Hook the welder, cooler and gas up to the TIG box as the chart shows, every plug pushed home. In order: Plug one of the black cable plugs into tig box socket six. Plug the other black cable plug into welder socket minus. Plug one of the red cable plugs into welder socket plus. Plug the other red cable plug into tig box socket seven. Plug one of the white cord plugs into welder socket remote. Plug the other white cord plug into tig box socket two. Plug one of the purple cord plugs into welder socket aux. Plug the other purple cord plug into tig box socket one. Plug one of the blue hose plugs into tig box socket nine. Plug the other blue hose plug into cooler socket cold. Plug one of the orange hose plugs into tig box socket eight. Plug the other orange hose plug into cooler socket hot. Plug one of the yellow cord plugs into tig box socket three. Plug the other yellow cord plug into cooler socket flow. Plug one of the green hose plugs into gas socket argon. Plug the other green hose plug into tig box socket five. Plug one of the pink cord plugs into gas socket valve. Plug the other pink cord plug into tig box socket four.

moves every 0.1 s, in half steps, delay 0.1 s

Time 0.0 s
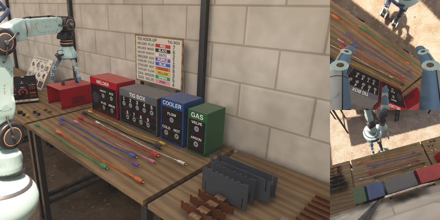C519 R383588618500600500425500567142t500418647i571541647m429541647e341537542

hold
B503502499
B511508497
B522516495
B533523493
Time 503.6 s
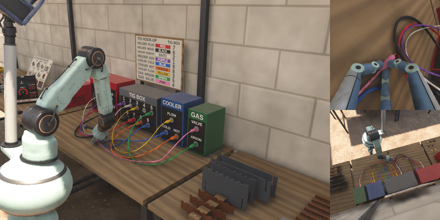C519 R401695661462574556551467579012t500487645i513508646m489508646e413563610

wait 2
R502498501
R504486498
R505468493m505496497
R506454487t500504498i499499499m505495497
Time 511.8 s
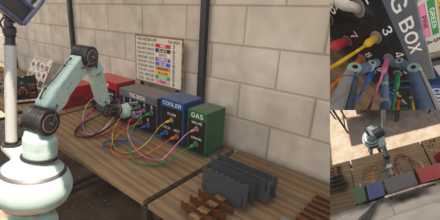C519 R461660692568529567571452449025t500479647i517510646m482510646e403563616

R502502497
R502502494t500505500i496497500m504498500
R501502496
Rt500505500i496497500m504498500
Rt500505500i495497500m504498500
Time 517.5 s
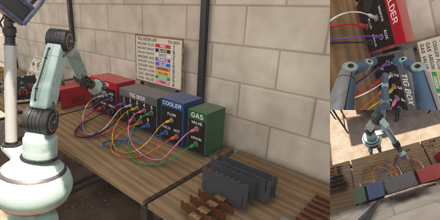C519 R402636717529553580590457496040t500472646i524514646m476514646e380543601

R485518511499494502500
hold
R500500500
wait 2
R490494490500504500500t500498500i503501500m497501500
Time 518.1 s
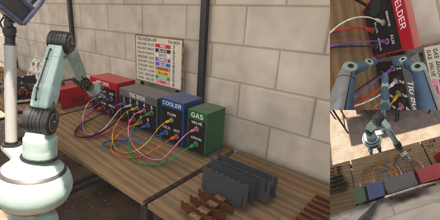C519 R399640719525554580590457500040t500472646i524514646m476514646e380545606

R477488477500510500500
R459482460497514501500t500498500i502501500m498501500
R448476448494518501500
R440470439494522501500
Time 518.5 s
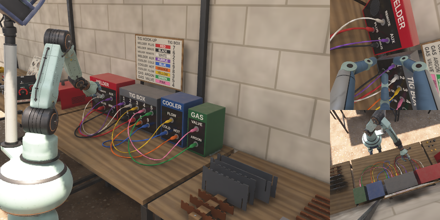C519 R394637714530554578591458495044t500470646i526515646m474515646e377543602

R438472438494522501500
R450478449494518501500
R468486466496514502500
R486494485
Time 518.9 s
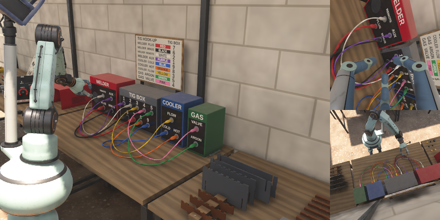C519 R381631701540557571589459483044t500470646i526515646m474515646e371538593

hold
R500500500
hold
hold
hold
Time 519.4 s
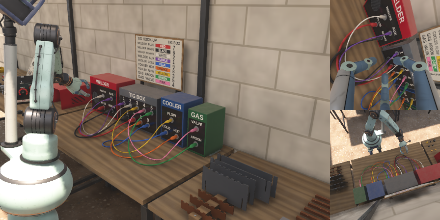C519 R379631699542558570589459480044t500470646i526515646m474515646e370537592

R520502485502502501500t500502500i498499500m502499500
R546502468502504501500t500506499i493496498m507496498
R574504449502508504500t500502500i498499500m502499500
R591506434505510506500t500506499i493496498m507496498
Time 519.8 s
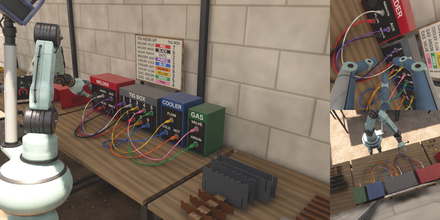C519 R386631695543558569589460478037t500473646i523513646m477513646e372536589

R598506427505510506500t500498500i502501501m498501501
R600506425504512505500
R597506428504512505500
R599506429505512506500t500499501
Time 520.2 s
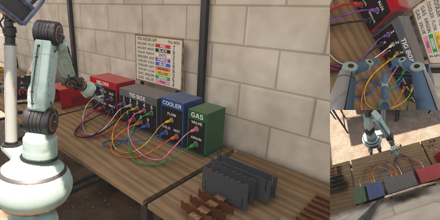C519 R408632678546557568589465469038t500472646i523513646m477513646e377533578

R599508429507512505500
R600508428505510503500
R597506428504510505500
R597506428505512506500
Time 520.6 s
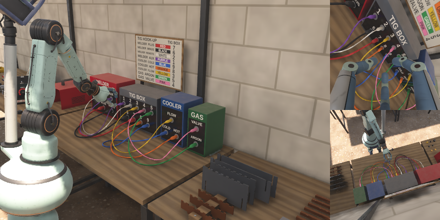C519 R430634662549557566587470461039t500472647i524514646m476514646e379531570

R599506429507512505500
R598506431505510503500
R601506431505510503500
R599506429505510506500
